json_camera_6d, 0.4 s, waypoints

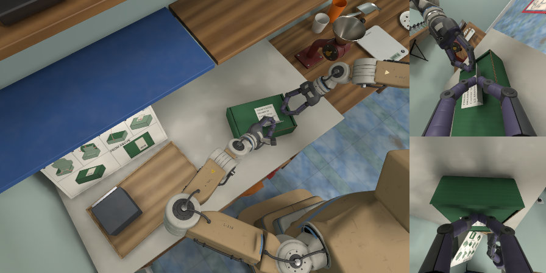R 307 -104 1060, -63 45 64, 28 89 -36, 0, tips 0 -6 145, 0 5 146. L 252 -45 1017, 67 -41 62, 19 90 38, 0, tips 0 7 146, 0 -7 147. Base. Camera 1874, 0 -38 -93
{"right": {"position": [0.307, -0.104, 1.060], "rotation": [0.730, 0.049, 0.682, 0.277, 0.891, -0.360], "gripper": 0.000, "thumb": [0.000, -0.006, 0.145], "index": [0.000, 0.005, 0.146]}, "left": {"position": [0.252, -0.045, 1.017], "rotation": [0.719, 0.132, -0.683, 0.194, 0.905, 0.379], "gripper": 0.000, "thumb": [0.000, 0.007, 0.146], "index": [0.000, -0.007, 0.147]}, "base": [0.000, 0.000, 0.000]}

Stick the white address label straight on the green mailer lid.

{"right": {"position": [0.308, -0.102, 1.063], "rotation": [0.734, 0.049, 0.677, 0.277, 0.889, -0.365], "gripper": 0.000, "thumb": [0.000, 0.000, 0.143], "index": [0.000, -0.005, 0.141]}, "left": {"position": [0.248, -0.061, 1.006], "rotation": [0.709, 0.086, -0.700, 0.205, 0.925, 0.321], "gripper": 0.001, "thumb": [0.000, 0.004, 0.144], "index": [0.000, -0.003, 0.145]}, "base": [0.000, 0.000, 0.000]}
